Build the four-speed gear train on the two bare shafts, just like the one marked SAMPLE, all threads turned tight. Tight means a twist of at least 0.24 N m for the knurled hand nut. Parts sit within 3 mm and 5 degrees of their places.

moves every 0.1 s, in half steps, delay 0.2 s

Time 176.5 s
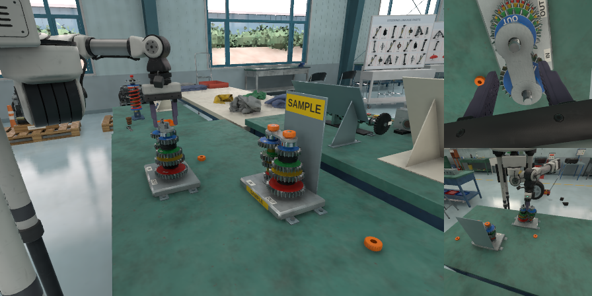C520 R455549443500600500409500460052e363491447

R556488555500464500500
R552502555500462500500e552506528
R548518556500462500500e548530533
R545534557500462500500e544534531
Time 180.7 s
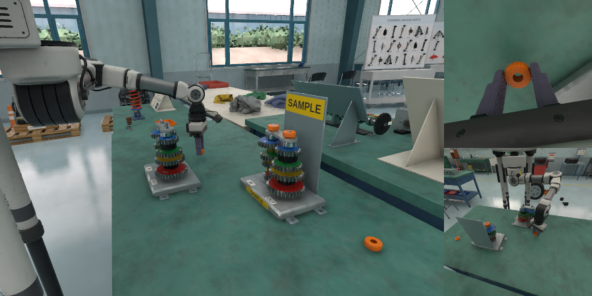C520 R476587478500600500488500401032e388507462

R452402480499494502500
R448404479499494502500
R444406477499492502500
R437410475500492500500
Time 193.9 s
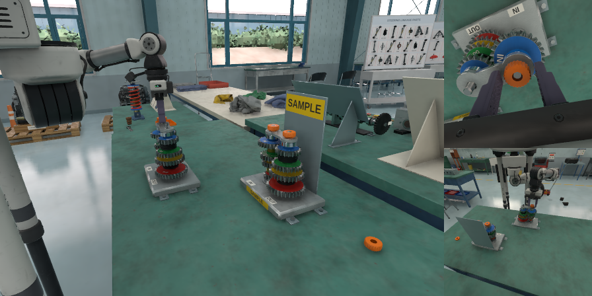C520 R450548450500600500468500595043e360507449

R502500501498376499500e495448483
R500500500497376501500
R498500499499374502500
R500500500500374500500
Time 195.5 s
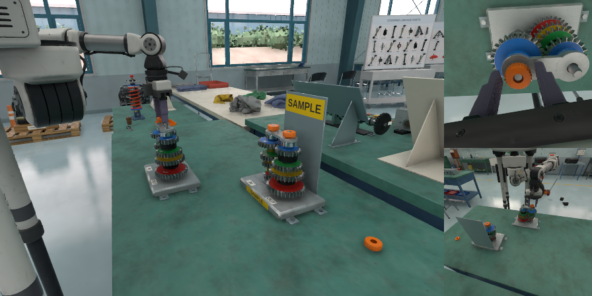C520 R450548450500600501564500423043e359487442

R500500500500374500500e499504502
R500500500499376502500e501492498
R500500500497376501500e500502500
R500498500499376502500e500488496
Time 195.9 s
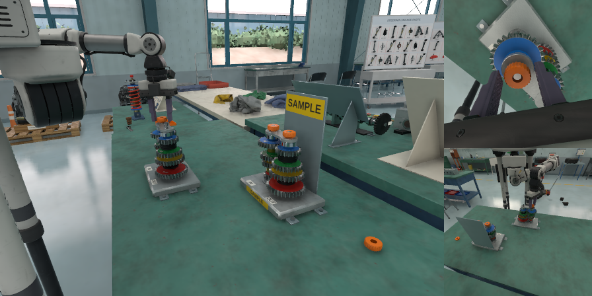C520 R450548450500600501600500501043e359487442

R500498500500376500500e500486494
R500500500500382500500e500490496
R500502500500424500500
R500500500500470500500
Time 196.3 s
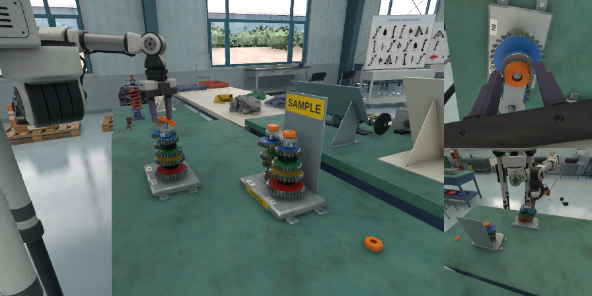C520 R450548450500600500564500577043e359485441

R500500500
hold
R500500500500500500460
R500500500500500500460
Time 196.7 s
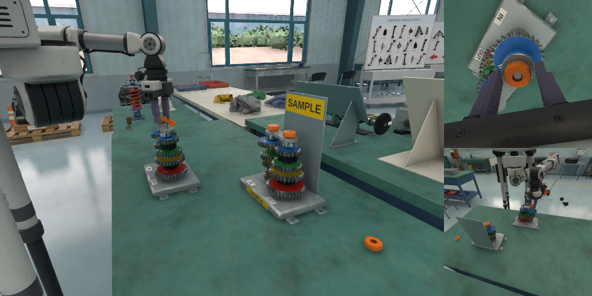C520 R450548450500600500534499594043e359484441

R500500500500500500460
hold
hold
R500500500500500500467
R500500500500508500500
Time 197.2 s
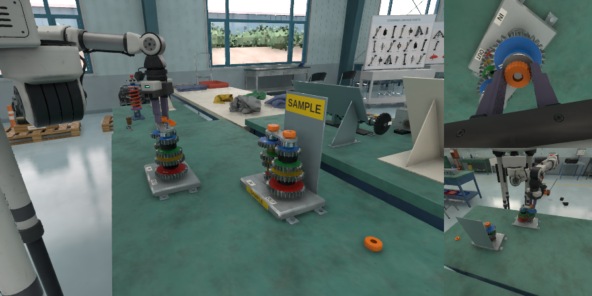C520 R450548450500600500534500594033e359484441

R500500500500550500500
R500500500500594500500
R499500502500618500500e501554522
R499500502500624500500
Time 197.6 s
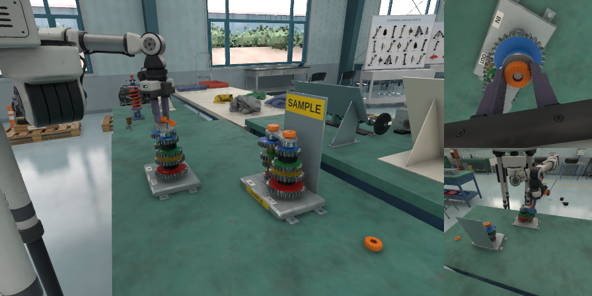C520 R450548449500600500554500584032e359486442

R501500503501626498500
R501500503501626498500
R501500503501624498500
R501500503501624498500
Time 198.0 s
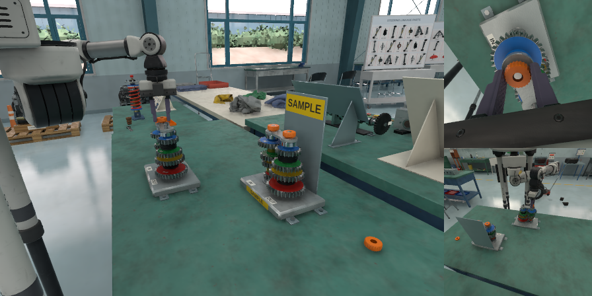C520 R449548449500600500599501512032e359497446

R501500503501624498500e497514503
R501500503501626496500
R501500503501626496500e498492495
R501500503501626498500
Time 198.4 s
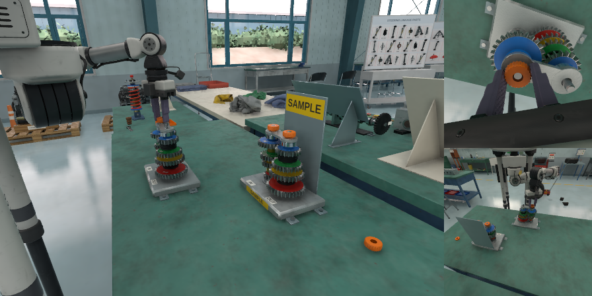C520 R449549449499600500573500431032e360504448

R502500501501624498500e497492497
R502498501501624498500e501496498
R502498501501624498500e502502501
R502498501501626498500e500502500
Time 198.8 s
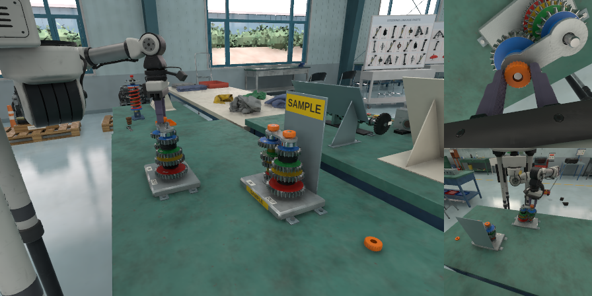C520 R449549449500600500493500400032e360504448

R502498501501626498500e499508502
R502498501501626498500e501492498
R502498501501624498500e500500500
R502498501503624499500e499490497
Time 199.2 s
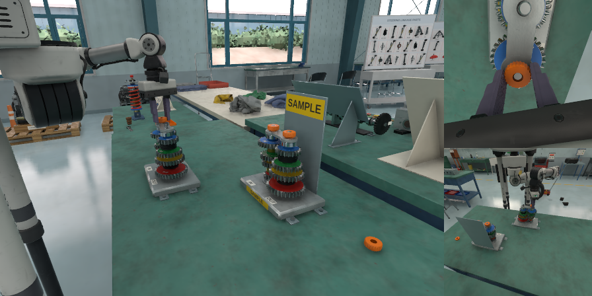C520 R449549450500600500418500442032e360504448

R502498501503626499500e498498499
R502498501501626498500e500500500
R500498500501624498500e499496497
R500498500501624498500
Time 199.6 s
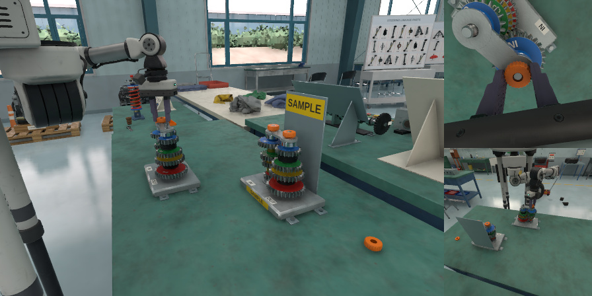C520 R449549450500600500404500527032e360503448

R500498500501626498500e504524506
R500498500500618500500
R500498500500576500500
R499498502501530498500
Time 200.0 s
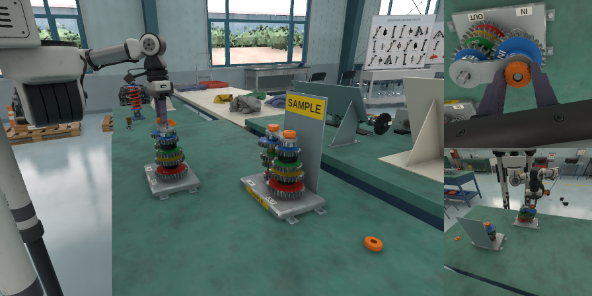C520 R450549449500600500459500591032e360506448

hold
R499498502500500500500
R499498502500500500511
hold
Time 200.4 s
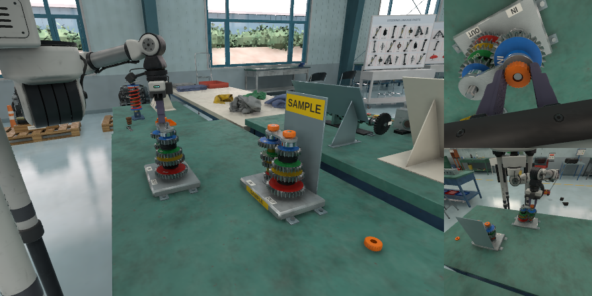C520 R450549449500600500481500598032e360509449

hold
hold
R500500500
hold
R501500498500492500500
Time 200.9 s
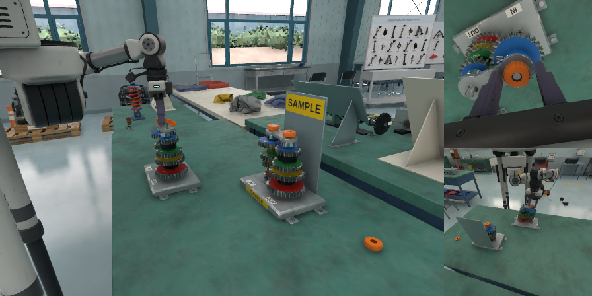C520 R450549450500600500482500598043e360509449

R500500500499450502500
R500500500499404502500
R500500500500380500500
R501500498500376500500
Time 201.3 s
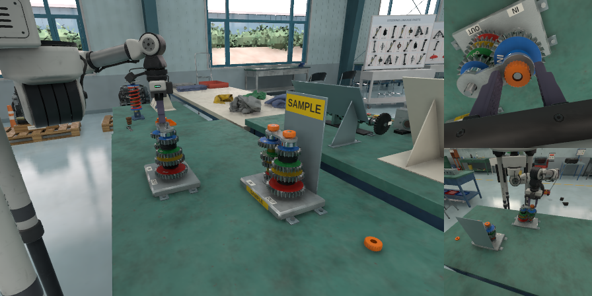C520 R450549450500600500469500595043e360508449

R500500500498374499500
R500500500498374499500
R500500500500374500500
R501500498499376502500
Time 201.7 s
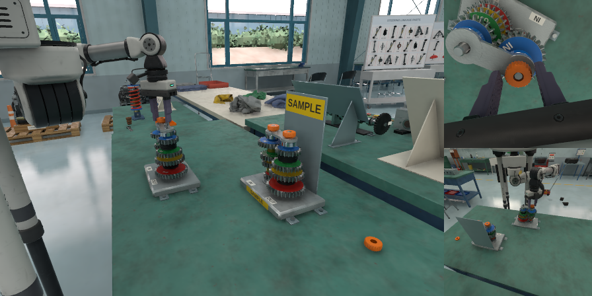C520 R450549450500600500407500538043e359499447

R500500500498376499500e502442477
R500500500498374499500e499466485
R500500500500374500500e498484493
R500500500500374500500e499510504
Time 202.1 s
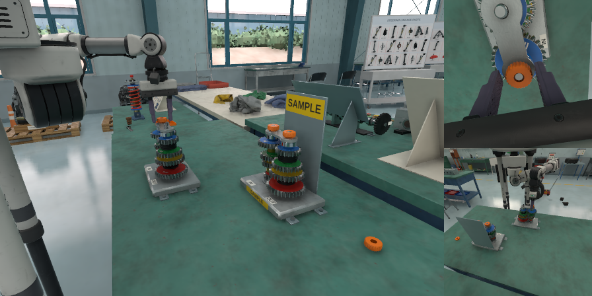C520 R450549450500600500412500453043e359489443

R500500500500374500500e498500499
R500500500498376499500e500504500
R500500500499376502500e501492498
R500500500499374502500e499502502
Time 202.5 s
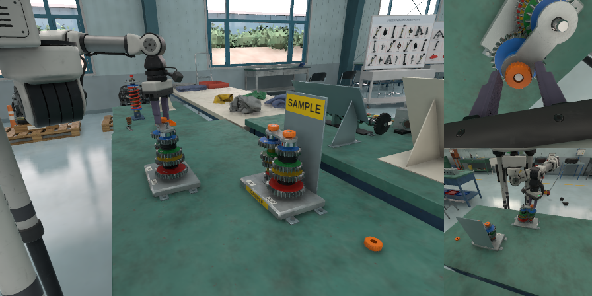C520 R450549450500600500482500402043e359488442

R500500500499374502500e502498501
R500500500500374500500e497506501
R500500500500374500500e499496497
R500500500500376500500e497506501
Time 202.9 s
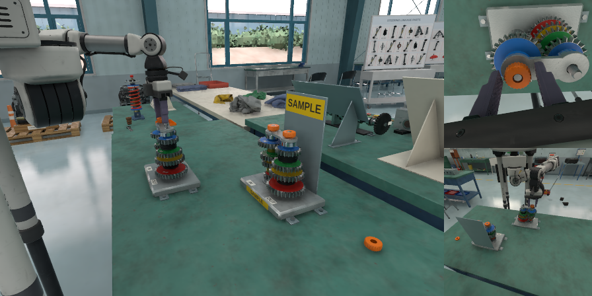C520 R450549450500600500565500424043e359487442

R500500500499376502500e501492498
R500500500500374500500e500500500
R500500500500374500500e500502500
R500500500500374500500e499506502
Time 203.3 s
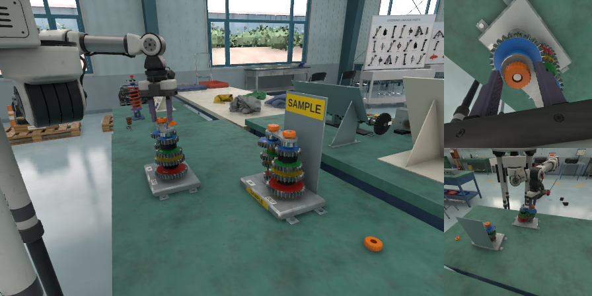C520 R450549450500600500600500501043e359487442

R500500500497374501500
R500500500497382501500
R500500500500424500500e503468486
R500500500500470500500
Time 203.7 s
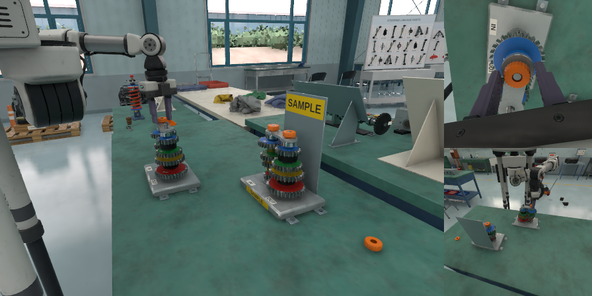C520 R450549450500600500562500579043e359486442

hold
hold
R501500498500500500460
R500500500500500500460
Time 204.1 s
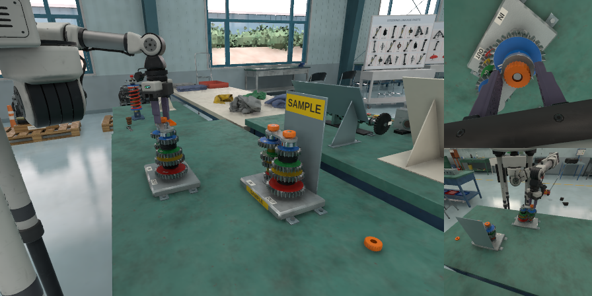C520 R450549450500600500532500595043e359482440

R500500500500500500460
R500500500500500500463
hold
hold
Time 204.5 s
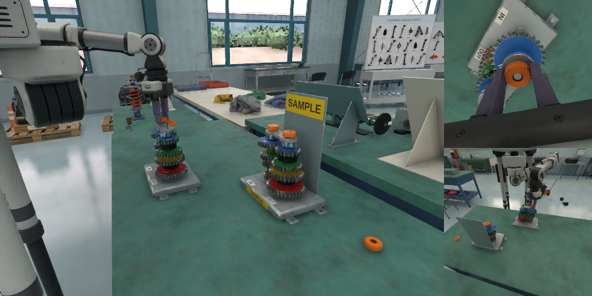C520 R450549450500600500532500595033e359482440

R500500500500508500500
R500500500502550501500
R500500500502596501500
R499500502501620498500
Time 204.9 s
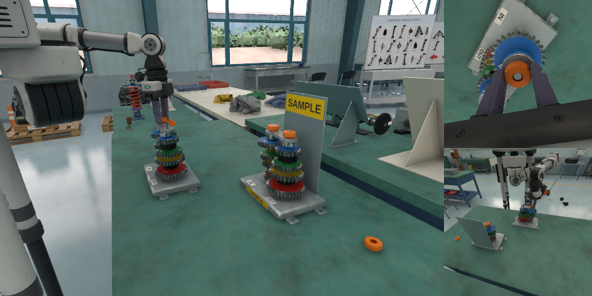C520 R450549449500600500536500593032e359482440

R499498502501624498500
R501498503501624498500
R501498503501624498500e501556520
R501498503501626498500
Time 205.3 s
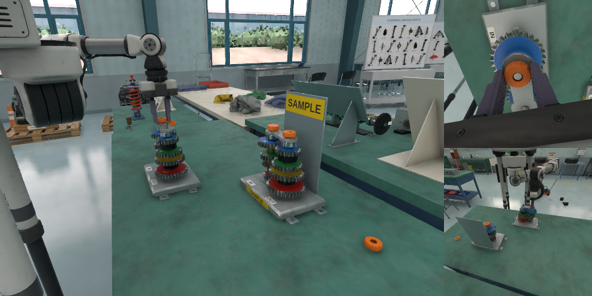C520 R449549449499600500593501536032e359491444

R501498503501626498500
R501498503501624496500
R501498503501624496500e497514501
R503498503501626496500
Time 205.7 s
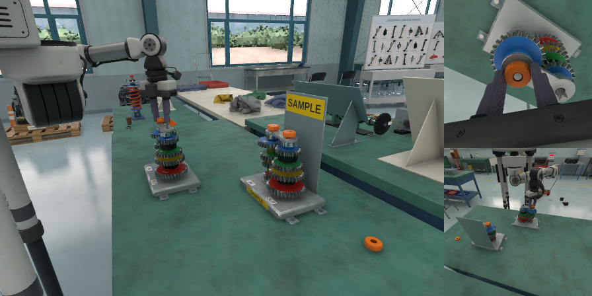C520 R449549449499600500587501451032e360501447

R503498503501626498500e498498499
R503498503501626498500e498500499
R502498501501624498500e496500499
R502498501501624498500e499494497
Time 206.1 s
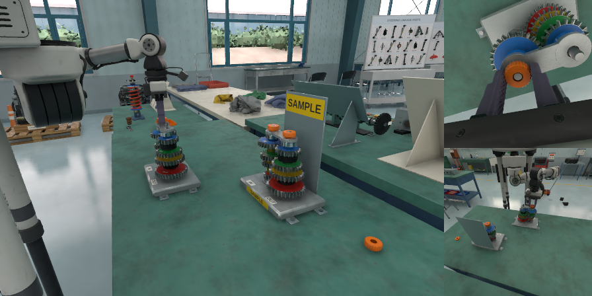C520 R449549449499600500517500401032e360505448

R502498501501626498500e502502501
R502498501501626498500e497492497
R502498501501626498500e502502501
R502498501501624498500e502502501
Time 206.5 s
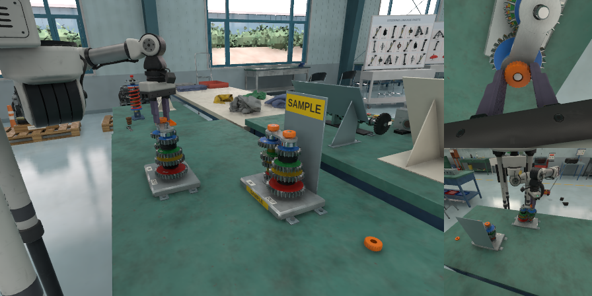C520 R449549450500600500434500425032e360504448

R502498501501624498500e500500500
R502498501501626498500e502500501
R502498501503626499500e499490497
R500498500503626499500
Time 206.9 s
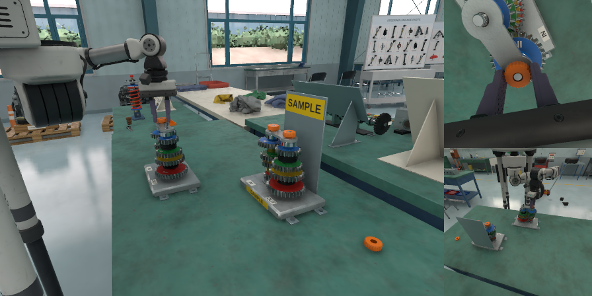C520 R449549450500600500400500503032e360504448

R500498500501624498500e496502499
R500498500500624500500e500498500
R500498500501616498500
R500498500501576498500
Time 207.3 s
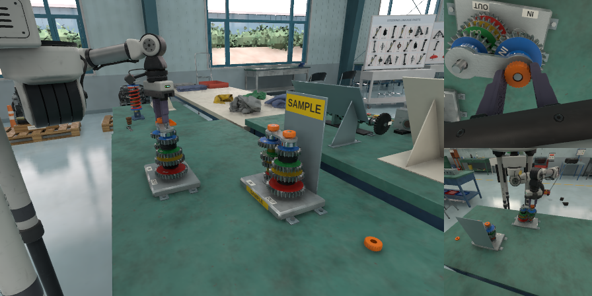C520 R450549450500600500439500579032e360505448

R500498500500532500500
hold
hold
hold
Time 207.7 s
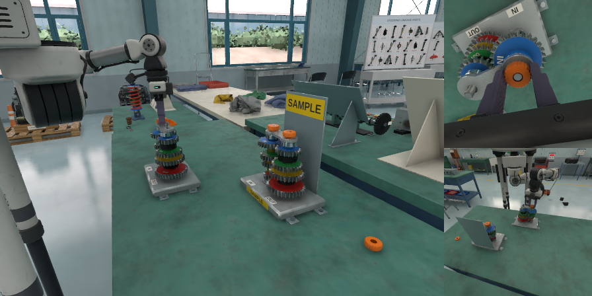C520 R450549449500600500480500598032e360507449

hold
hold
R499496502
hold
hold
R499496502500500500511
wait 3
R501500498500474500500e495486496
R501500498500426500500
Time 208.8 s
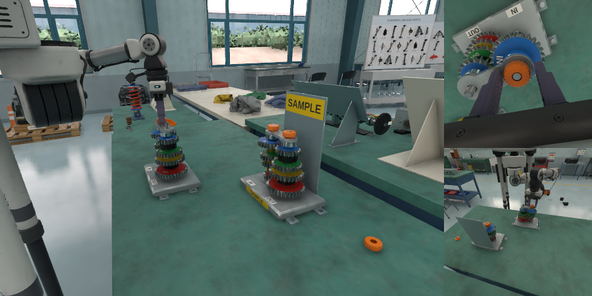C520 R450549450500600500480500598043e360507449

R498500499500390500500
R500500500498376499500
R500500500498374499500e496448482
R500500500499374502500
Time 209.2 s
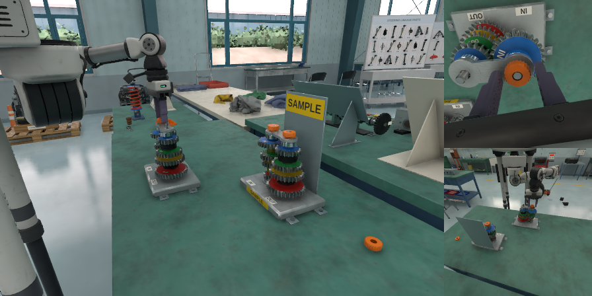C520 R449549450500600501440500580043e359502447

R501500498499374502500
R503500499498374499500
R500500500498374499500e499470487
R497500501500376500500e498488493
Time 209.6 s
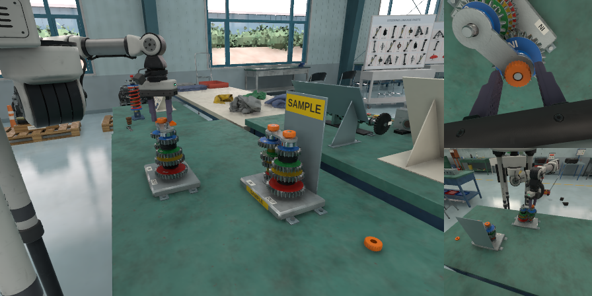C520 R450549450499600501400499504043e359491444

R500500500500376500500e499498497
R500500500500374500500e501496498
R500500500500374500500e499506502
R500500500500374500500e500498500
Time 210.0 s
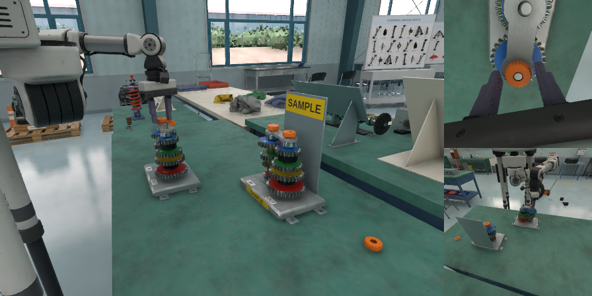C520 R449549450500600500434500425043e359487442

R500500500498374499500e500504500
R500500500497374501500e501494498
R500500500499376502500e500508504
R500500500499376502500e500498500
